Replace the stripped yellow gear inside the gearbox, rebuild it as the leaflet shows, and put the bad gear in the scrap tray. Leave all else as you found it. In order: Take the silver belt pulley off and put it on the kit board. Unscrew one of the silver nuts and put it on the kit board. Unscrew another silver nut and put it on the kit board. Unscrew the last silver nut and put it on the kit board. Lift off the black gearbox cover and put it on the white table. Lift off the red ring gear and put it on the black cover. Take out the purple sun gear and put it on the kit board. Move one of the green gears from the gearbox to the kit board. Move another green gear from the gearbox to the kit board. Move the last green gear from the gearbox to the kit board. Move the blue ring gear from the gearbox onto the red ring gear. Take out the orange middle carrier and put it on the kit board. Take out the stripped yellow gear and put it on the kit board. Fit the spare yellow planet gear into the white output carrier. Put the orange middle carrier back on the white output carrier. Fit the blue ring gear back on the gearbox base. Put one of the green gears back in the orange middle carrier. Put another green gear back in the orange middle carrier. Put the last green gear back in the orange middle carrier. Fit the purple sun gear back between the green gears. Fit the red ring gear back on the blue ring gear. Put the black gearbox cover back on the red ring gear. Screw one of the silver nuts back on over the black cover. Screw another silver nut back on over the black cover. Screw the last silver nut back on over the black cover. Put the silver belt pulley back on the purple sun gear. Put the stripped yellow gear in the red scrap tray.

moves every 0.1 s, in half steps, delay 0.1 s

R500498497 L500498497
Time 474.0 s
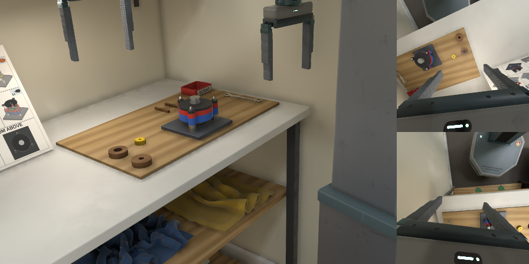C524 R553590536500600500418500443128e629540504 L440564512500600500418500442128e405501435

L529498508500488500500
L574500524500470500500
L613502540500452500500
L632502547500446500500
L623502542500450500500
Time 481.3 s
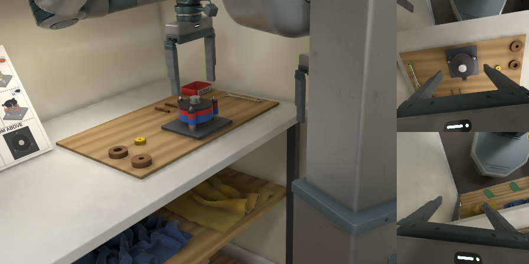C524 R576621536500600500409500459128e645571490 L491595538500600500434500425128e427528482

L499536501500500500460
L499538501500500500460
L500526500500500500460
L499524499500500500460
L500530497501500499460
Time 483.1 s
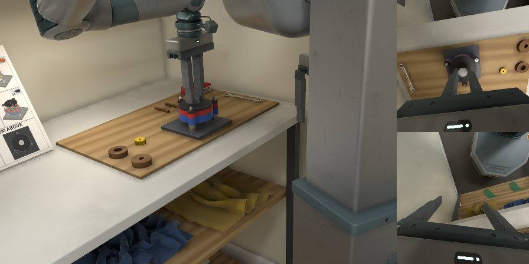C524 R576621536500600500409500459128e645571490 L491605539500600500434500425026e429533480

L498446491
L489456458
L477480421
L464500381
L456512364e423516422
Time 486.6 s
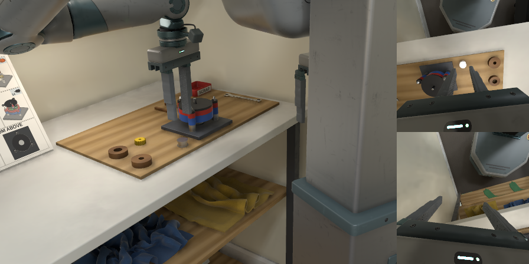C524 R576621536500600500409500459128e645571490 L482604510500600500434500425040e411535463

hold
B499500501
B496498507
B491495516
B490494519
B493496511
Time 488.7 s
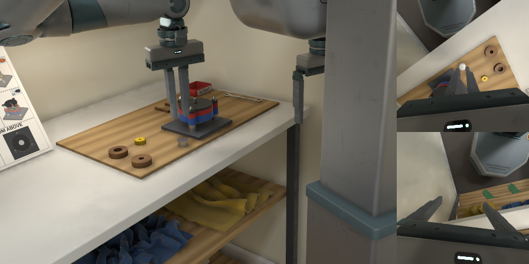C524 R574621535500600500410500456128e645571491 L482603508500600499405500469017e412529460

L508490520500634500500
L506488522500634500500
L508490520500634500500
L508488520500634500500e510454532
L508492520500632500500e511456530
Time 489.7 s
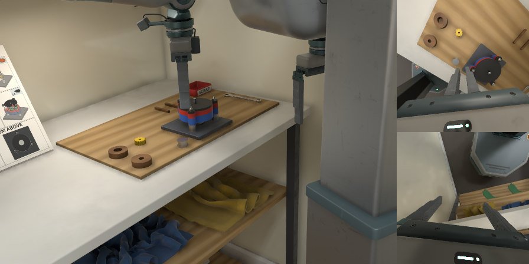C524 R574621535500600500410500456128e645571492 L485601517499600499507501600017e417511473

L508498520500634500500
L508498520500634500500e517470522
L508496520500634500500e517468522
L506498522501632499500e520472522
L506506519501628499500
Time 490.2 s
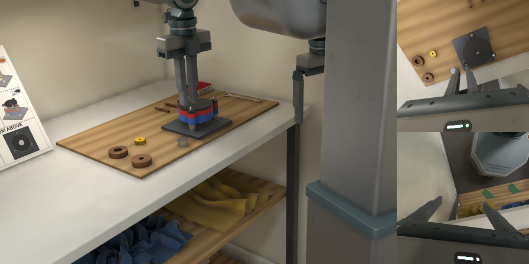C524 R574621535500600500410500456128e645571491 L487601522499600500587501550017e421505478

L506512519500616500500
L504512510500582500500
hold
hold
hold
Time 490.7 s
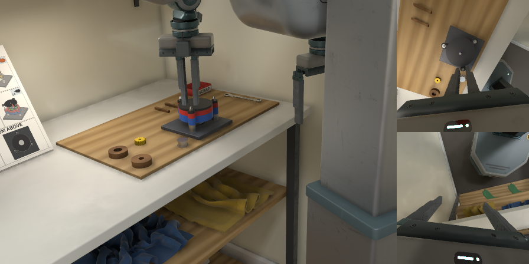C524 R574621535500600500410500456128e645571491 L488602526499600500598501479017e424502481

hold
hold
hold
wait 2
L499514499
L499528499500498500500
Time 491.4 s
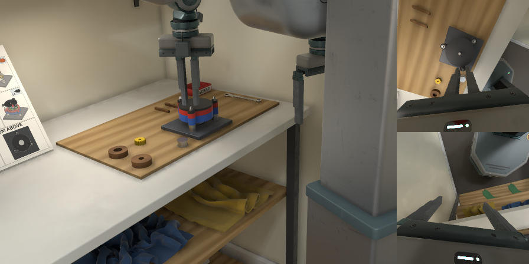C524 R574621535500600500410500456128e645571491 L489602526500600500598500478017e424502481

L499528499
hold
hold
hold
L500498497500500500489
hold
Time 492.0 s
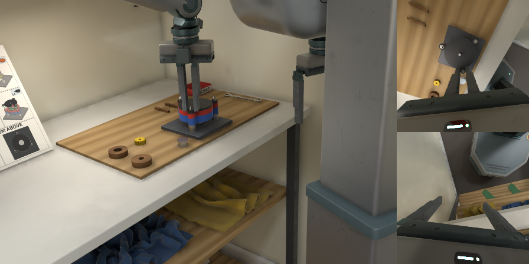C524 R574621535500600500410500456128e645571491 L488606526500600500598500479017e424505481

hold
hold
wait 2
L500498497501450499495
L500498497501402499500e496518493
L500498497501364499500
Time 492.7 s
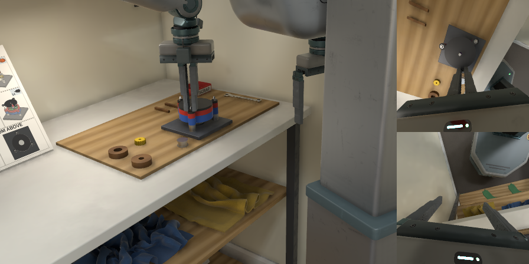C524 R574621535500600500410500456128e645571491 L488606526499600500599501484009e425505481

L500498497500354500500
L500498497500352500500
L501498499500350500500e499530490
L501498499500350500500
L501498499500350500504
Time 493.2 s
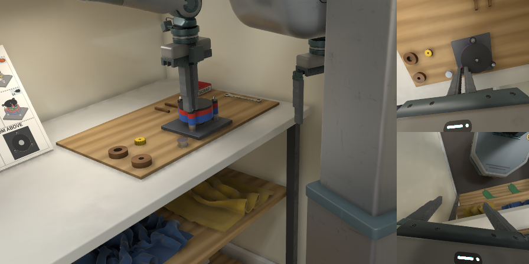C524 R574621535500600500410500456128e645571491 L488606526499600500565501576009e423511479

L501498499501350499500
L501498499501350499500e499534487
L501498499501350499500
L501498499500350500500
L503498500500350500500
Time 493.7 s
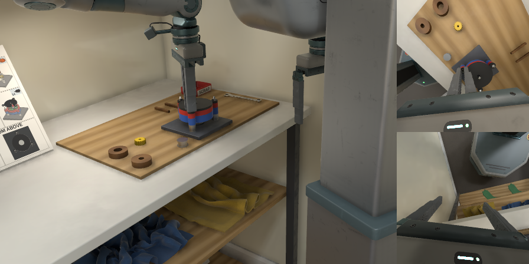C524 R574621535500600500410500456128e645571491 L488606526499600500462500592009e423518476

L503498500501350499500e503538486
L501498501501350499500
L501498501501352499500
L501498501501350499500
L501498501501350499500e508542482
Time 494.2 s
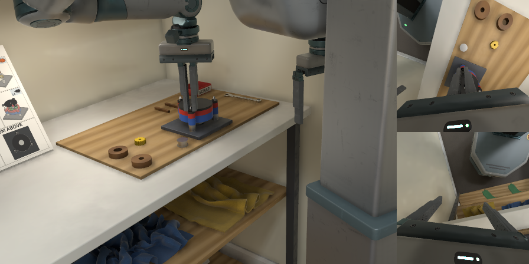C524 R574621535500600500410500456128e645571491 L488606525500600499400500509009e424526473

L500498500503350500500
L500498500503350500500
L500498500503350500500
L500498500501350499500e516546482
L500498500501352499500
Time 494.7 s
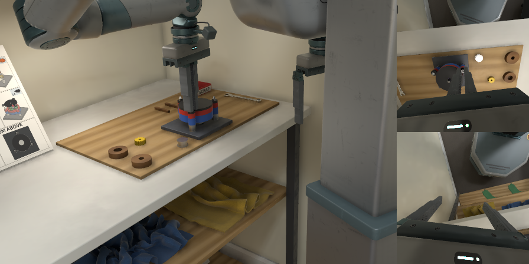C524 R574621535500600500410500456128e645571491 L488606525500600500446500416009e426536469

L500498500501368499500
L500498500500448500500
L500498500500542500514
L500498500500616500508e482456519
L499498499501646499500
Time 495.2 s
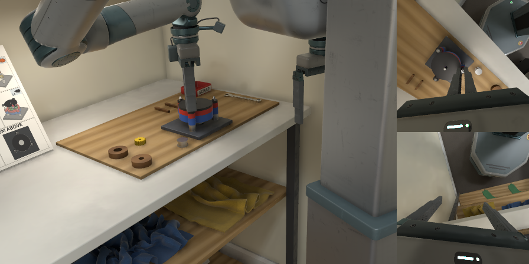C524 R574621535500600500410500456128e645571491 L489606526500600500508500400017e428542466

L497498497501652499500
L499498496500652500500
L499498496500652500500e489450521
L500498497500654500500
L499498499500654500500
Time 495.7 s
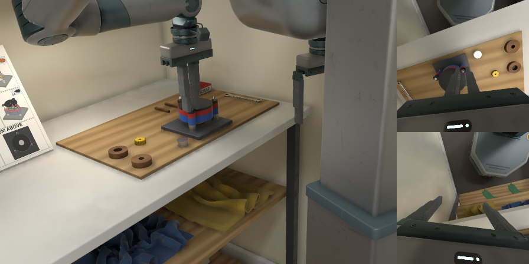C524 R574621535500600500410500456128e645571492 L489606526500600500416500446017e424532470

L499498499500652500500
L499496499500652500500e496456520
L499498496500652500500
L500496497500652500500
L500498497500652500500
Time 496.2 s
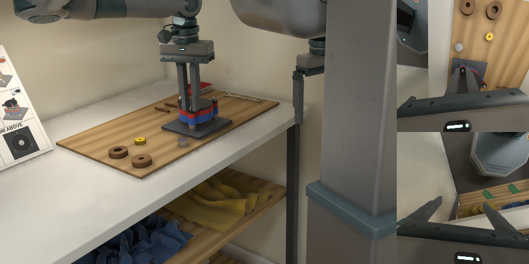C524 R574621535500600500410500456128e645571491 L488606526500600500415500552017e423522474

L500498497500652500500e505462520
L499498499500652500500
L499498499500650500500
L499498496500648500500
L500498497500646500500e505468514
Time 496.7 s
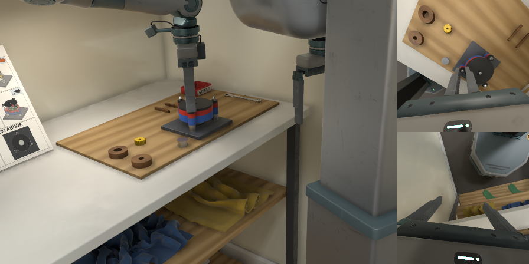C524 R574621535500600500410500456128e645571491 L489606526500600500508500600017e423515478

L499498496500646500500
L499496499500646500500
L499498499500646500500
L499498499500646500500e505470512
L500498497500644500500
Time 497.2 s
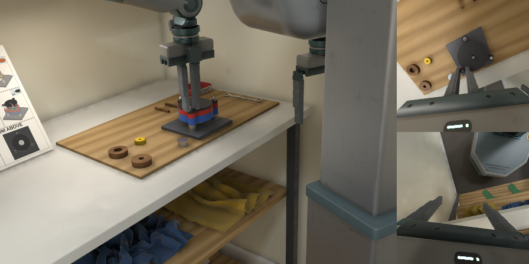C524 R574621535500600500410500456128e645571491 L488606526499600500591501541017e424508480

L500498497500616500500
L500496497500570500500
hold
L499498499
hold
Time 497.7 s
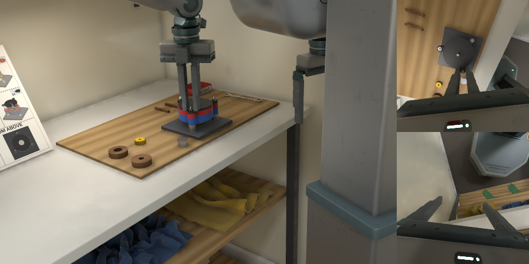C524 R574621535500600500410500456128e645571491 L489606526499600500595501470017e425504482

hold
L500498497501452499489
L499498496501406499500
L499498496500368500500e493522490
L499498496500358500500
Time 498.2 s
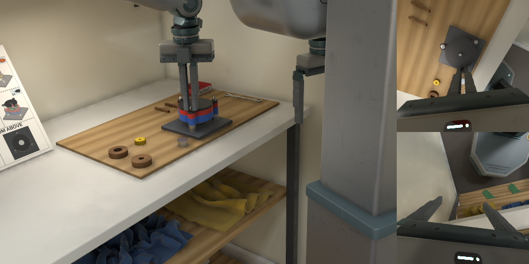C524 R574621535500600500410500456128e645571491 L488606526500600501600501490009e424506481

L500498497500354500500
L502498496500354500500
L502498496500354500500e499530490
L503498497501356499500
L503498497501354499500
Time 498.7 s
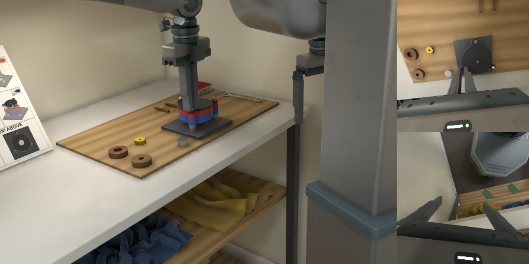C524 R574621535500600500410500456128e645571491 L488606526499600500558501581009e423511479

L503498497501352499500e499534487
L501498499500348497500
L503498500500348497500
L503498500501348499500e501538486
L503498500501348499500
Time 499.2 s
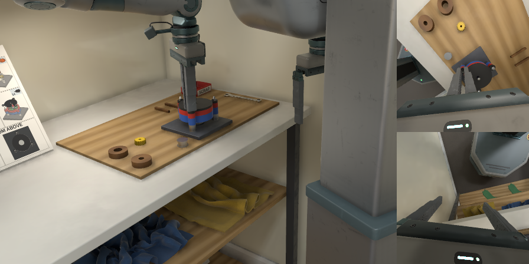C524 R574621535500600500410500456128e645571491 L488606525500600499455500589009e423518476

L503498500501348499500
L501498501501346499500e505540485
L501498501501348499500
L501498501501348499500
L500498503501348499500
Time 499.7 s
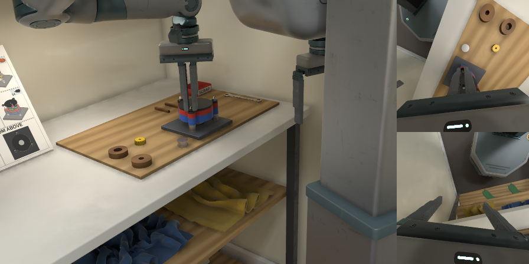C524 R574621535500600500410500456128e645571492 L488606525500600499400500499009e423526473

L500498503500346500500e512544484
L500498503500346500500
L499498501501346501500
L499498501503348500500e516548479
L499498501503348500500
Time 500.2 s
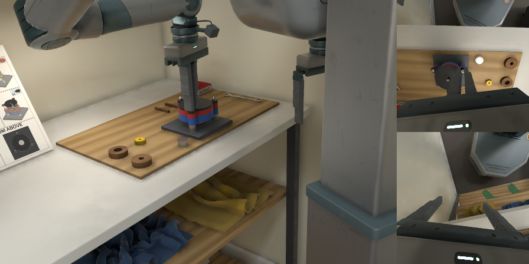C524 R574621535500600500410500456128e645571492 L489606525500600499456499410009e426536469

L499498501503410500500
L497498500503504500508
L497498500500592500500e487466515
L499498499500638500500
L500498497500650500500
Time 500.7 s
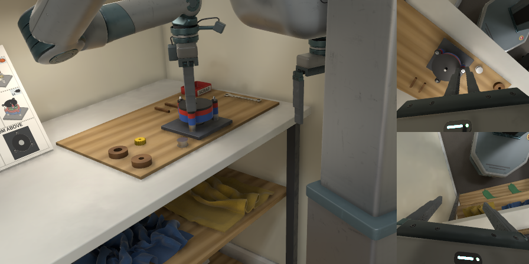C524 R574621535500600500410500456128e645571491 L488606526500600500497500400017e427540467

L500498497500652500500e485448522
L500498497500652500500
L499498496500654500500
L499498496499654499500
L499498496499652499500e491454517
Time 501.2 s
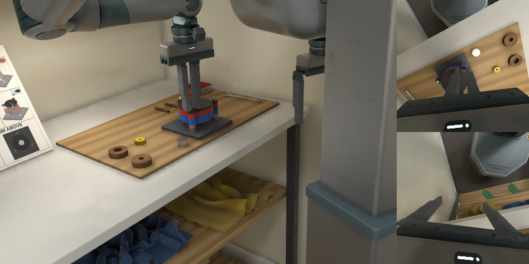C524 R574621535500600500410500456128e645571491 L489606526500600500409500458017e424530471

L499498499500652500500
L499498499500652500500
L500498497500652500500
L499496499500652500500
L500498497500652500500e502462517
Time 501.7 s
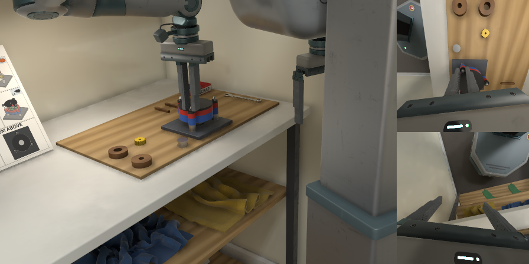C524 R574621535500600500410500456128e645571491 L488606526500600500422500563017e423521475

L499496499500654500500
L500498497500652500500
L500498497500650500500
L500498497500646500500e505468514
L499498499500646500500
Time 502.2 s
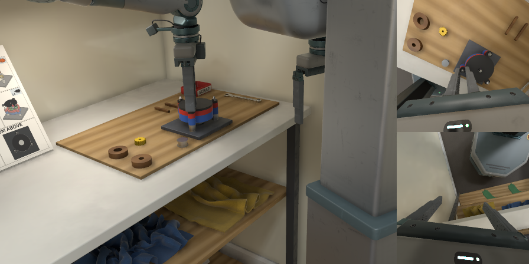C524 R574621535500600500410500456128e645571491 L489606526499600500521500598017e423514478

L497498497500644500500
L497498497500644500500
L500498497500644500500e505470512
L500498497500646500500
L501498499499632499500
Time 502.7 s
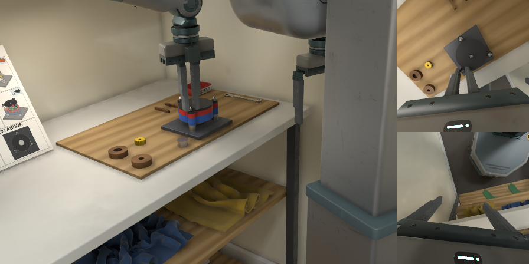C524 R574621535500600500410500456128e645571491 L488606526499600500596501529017e424507480

L499498499499590499500
hold
hold
hold
hold
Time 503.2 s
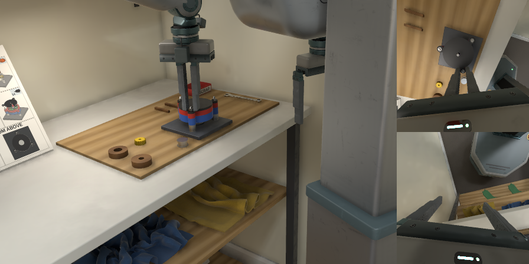C524 R574621535500600500410500456128e645571491 L488606526500600500595500469017e425504482

L500498497500454500489
L500498497500406500500
L500498497500368500500e495520491
L500498497501356499500
L500498497501356501500
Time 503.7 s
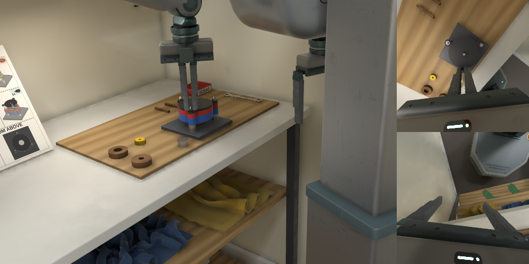C524 R574621535500600500410500456128e645571491 L488606526500600500599500510009e424506481

L500498497501354501500
L500498497500354500500
L501498499501354499500e498530489
L501498499501356499500
L501498499501356499500
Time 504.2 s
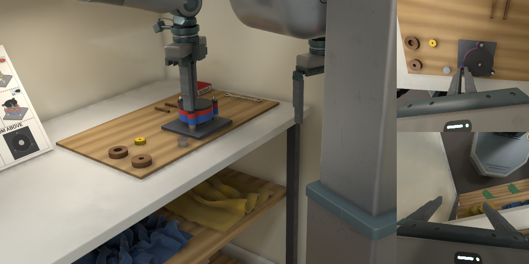C524 R574621535500600500410500456128e645571491 L488606526499600500540501592009e423512478

L501498499500354500500
L503498500501350499500e500534489
L503498500501348499500
L503498500501348499500
L503498500501348499500
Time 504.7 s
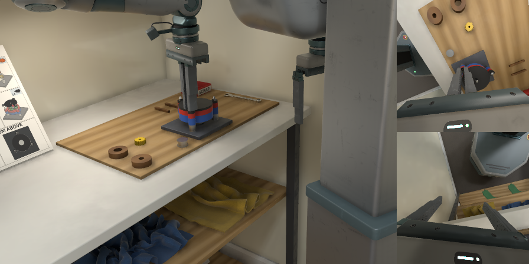C524 R574621535500600500410500456128e645571491 L488606525499600499438500579009e423519476

L501498501501348499500e505538485
L501498501501348499500
L501498501501346499500
L501498501501346499500
L500498503501346499500e508544482
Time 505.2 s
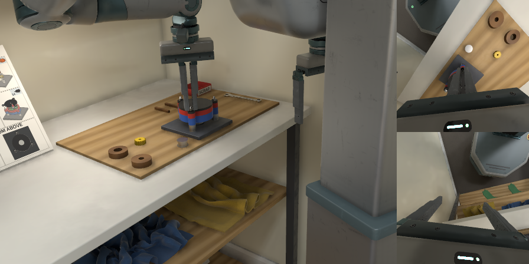C524 R574621535500600500410500456128e645571491 L488606525500600499402500480009e424527472

L500498503501348499500
L499498501503348500500
L499498501501348501500
L499498501501348501500e519548480
hold
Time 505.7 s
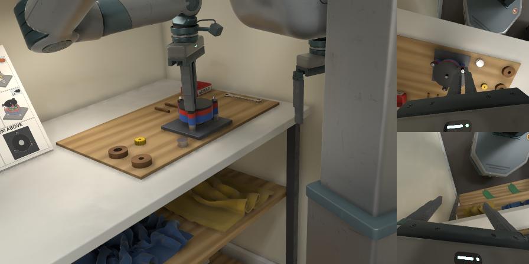C524 R574621535500600500410500456128e645571491 L489606526500600500475500403009e426538468

L500498500501494499500
L499498499501584499508
L499498499501636499500e482454519
L499498499501652499500
L499496499500654500500
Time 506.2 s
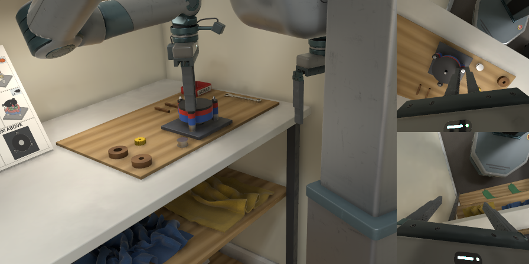C524 R574621535500600500410500456128e645571491 L489606526500600500478500402017e426538468

L500496497500652500500e488450522
L500498497500652500500
L500498497500652500500
L497498497500652500500
L497498497500652500500e495456518
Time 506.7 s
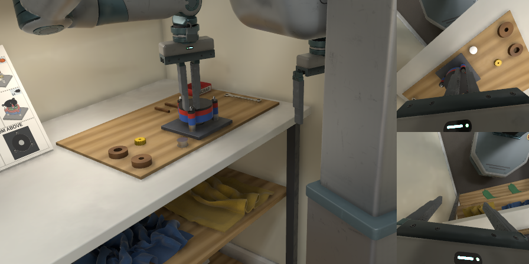C524 R574621535500600500410500456128e645571491 L489606526500600500403500477017e424528472

L499498496500652500500
L500498497500652500500
L500498497500654500500
L499498499500652500500e502460517
L499498499500650500500
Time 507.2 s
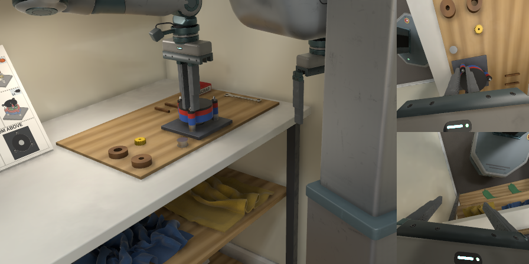C524 R574621535500600500410500456128e645571492 L488606526500600500436500577017e423519476

L499496499500646500500
L500498497500646500500
L499498499500646500500
L499498499500646500500e504468513
L499498499500644500500
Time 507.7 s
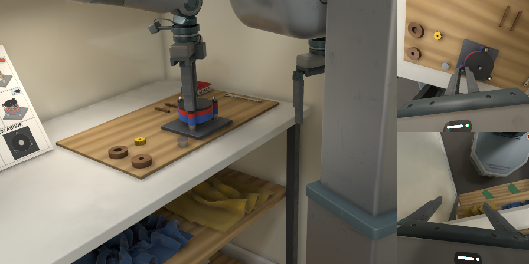C524 R574621535500600500410500456128e645571491 L489606526499600500538500593017e423512478

L500496497500644500500
L500498497500644500500
L500498497500646500500e508474512
L500498497500638500500
L499498499500598500500
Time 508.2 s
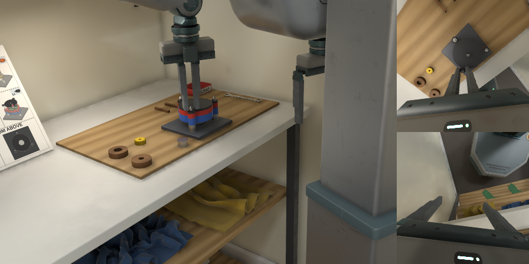C524 R574621535500600500410500456128e645571492 L489606526499600500599501513017e424506481

L499498496499552499500
hold
hold
L499498499
hold
